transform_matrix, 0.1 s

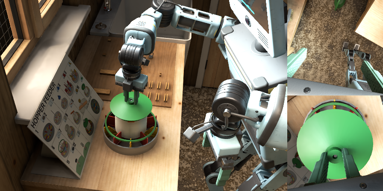R 510 -87 200, 0 1 -100, -86 51 0, 28. L 359 376 398, 0 0 -100, 0 -100 0, 110. Base. Camera 633 862 1082, -13 -73 -67, -99 15 4
right matrix: -0.514 -0.858 0.000 0.510 -0.858 0.514 0.007 -0.087 -0.006 0.004 -1.000 0.200; gripper: 0.028
left matrix: 1.000 0.001 0.003 0.359 0.001 -1.000 -0.001 0.376 0.003 0.001 -1.000 0.398; gripper: 0.110
base: 0.000 0.000 0.000

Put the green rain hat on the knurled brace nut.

right matrix: -0.514 -0.858 0.000 0.510 -0.858 0.514 0.006 -0.087 -0.005 0.003 -1.000 0.194; gripper: 0.000
